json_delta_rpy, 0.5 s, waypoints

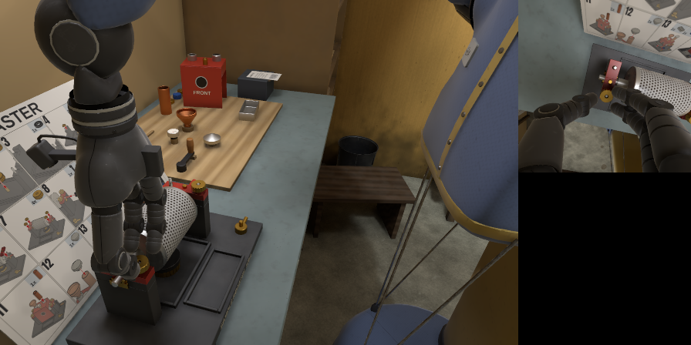R 622 380 958, 0 0 -100, 12 -99 0, 21, tips 0 -23 176, 15 21 178, -15 21 178. Camera 420 673 1293, 13 -83 -55, -98 -18 3

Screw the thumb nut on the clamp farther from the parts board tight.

{"arm": {"position": {"x": -2.2, "y": -1.0, "z": 0.7}, "rotation": {"roll": -0.3, "pitch": -0.3, "yaw": 47.5}, "thumb": {"thumb_x": 0.0, "thumb_y": 0.1, "thumb_z": -0.3}, "index": {"index_x": 0.0, "index_y": 0.4, "index_z": 0.0}, "middle": {"middle_x": 0.0, "middle_y": 0.8, "middle_z": 0.4}}}
